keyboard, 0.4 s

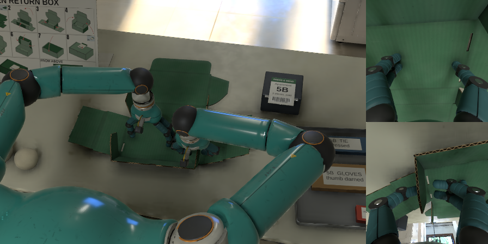R -21 1014 783, 7 94 33, -96 -2 27, 25, tips 0 -23 130, 12 18 130, -12 20 130. L -161 1043 868, 1 100 0, -96 1 26, 103, tips 0 61 146, 12 -59 147, -12 -60 147. Base. Camera 1061, -4 75 66, 100 6 0

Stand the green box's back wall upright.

R> middle 0 -1 0 L> z2 thumb 0 2 -1 index 0 -2 -1 middle 0 -1 -1
